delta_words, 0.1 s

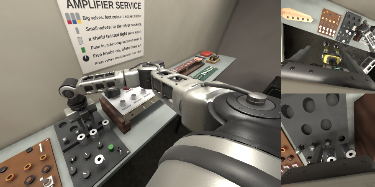R -251 433 319, 0 100 0, 74 0 67, 37. L -351 -81 22, 0 100 0, 67 0 74, 110. Base. Head -48 38. Camera 497, 0 61 79, 100 0 0

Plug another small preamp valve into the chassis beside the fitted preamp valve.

R down 16 L right 0 B500500500
